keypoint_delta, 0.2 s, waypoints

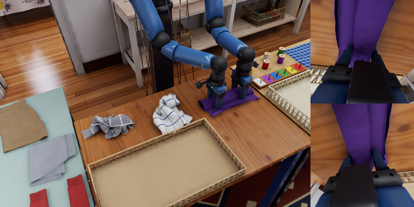R 230 859 871, 0 100 0, 40 0 -91, 59. L 363 859 930, 0 100 0, -40 0 92, 60. Base. Camera 872, -5 70 72, 100 7 0

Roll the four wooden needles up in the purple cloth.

R500500500500500500500500500 L500500500500500500500500500 B500500500
